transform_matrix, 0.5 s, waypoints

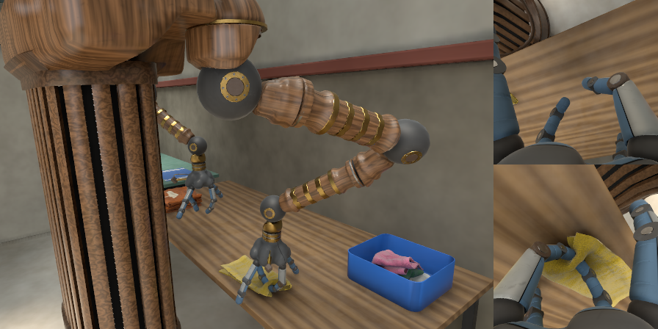R 351 -47 15, 1 12 -99, 4 99 12, 5, tips 0 -15 173, 121 0 175, 0 9 169, -129 0 171. L 397 425 149, 0 0 -100, -34 94 0, 40, tips 0 29 179, 146 0 157, 0 -30 179, -146 0 157. Base. Camera -314 -770 649, 62 76 -22, 77 -64 -4
right matrix: -0.999 0.039 0.009 0.351 0.040 0.993 0.115 -0.047 -0.005 0.116 -0.993 0.015; gripper: 0.005; thumb: 0.000 -0.015 0.173; index: 0.121 0.000 0.175; middle: 0.000 0.009 0.169; ring: -0.129 0.000 0.171
left matrix: -0.941 -0.339 0.002 0.397 -0.339 0.941 -0.001 0.425 -0.001 -0.002 -1.000 0.149; gripper: 0.040; thumb: 0.000 0.029 0.179; index: 0.146 0.000 0.157; middle: 0.000 -0.030 0.179; ring: -0.146 0.000 0.157
base: 0.000 0.000 0.000

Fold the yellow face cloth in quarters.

right matrix: -0.999 0.039 0.009 0.351 0.040 0.992 0.119 -0.046 -0.004 0.119 -0.993 0.014; gripper: 0.006; thumb: 0.000 -0.013 0.177; index: 0.122 0.000 0.174; middle: 0.000 0.013 0.177; ring: -0.125 0.000 0.173
left index: 0.145 0.000 0.158; middle: 0.000 -0.030 0.178
